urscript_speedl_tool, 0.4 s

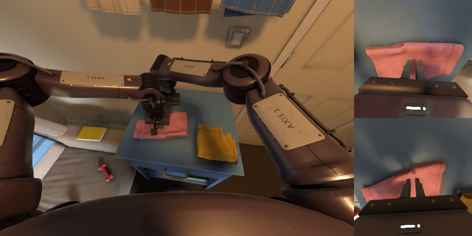R -40 521 439, 1 100 0, 100 -1 -3, 12. L -87 521 335, 0 99 15, -100 -1 7, 12. Base. Camera 583, 0 80 60, 100 0 0

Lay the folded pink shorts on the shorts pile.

speedl(in_tool([-0.009, -0.034, -0.001, 0.00, 0.00, 0.02]), a=5) # right
rq_move(228) # right
speedl(in_tool([0.014, -0.063, -0.005, 0.00, -0.05, -0.02]), a=5) # left
rq_move(227) # left
set_base([0.000, 0.000, 0.000])
